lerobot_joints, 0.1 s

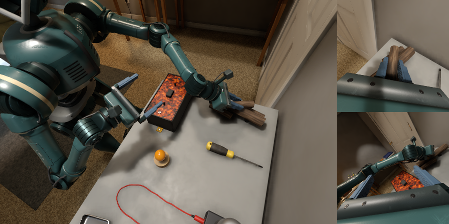R joints 8 26 -1 141 -107 59 7, 395 -91 235, 53 85 -7, 75 -51 -42, 110. L joints 78 2 -88 56 -155 67 80, 708 20 81, 80 16 -58, 19 -98 0, 27. Torso joints 305. Base. Camera 587 -409 628, -22 52 -82, 97 23 -11
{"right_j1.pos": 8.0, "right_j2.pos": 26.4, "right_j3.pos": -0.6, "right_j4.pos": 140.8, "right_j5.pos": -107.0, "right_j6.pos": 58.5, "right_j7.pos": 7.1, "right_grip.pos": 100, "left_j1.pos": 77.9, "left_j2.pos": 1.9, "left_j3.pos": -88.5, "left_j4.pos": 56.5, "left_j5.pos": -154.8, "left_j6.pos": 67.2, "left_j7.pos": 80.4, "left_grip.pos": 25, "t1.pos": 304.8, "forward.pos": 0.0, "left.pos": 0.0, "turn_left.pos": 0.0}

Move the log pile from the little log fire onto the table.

{"right_j1.pos": 8.0, "right_j2.pos": 26.4, "right_j3.pos": -0.6, "right_j4.pos": 140.8, "right_j5.pos": -107.0, "right_j6.pos": 58.5, "right_j7.pos": 7.2, "right_grip.pos": 100, "left_j1.pos": 79.0, "left_j2.pos": 1.8, "left_j3.pos": -91.6, "left_j4.pos": 56.2, "left_j5.pos": -152.8, "left_j6.pos": 66.2, "left_j7.pos": 82.2, "left_grip.pos": 0, "t1.pos": 304.6, "forward.pos": -0.1, "left.pos": 0.1, "turn_left.pos": 0.0}
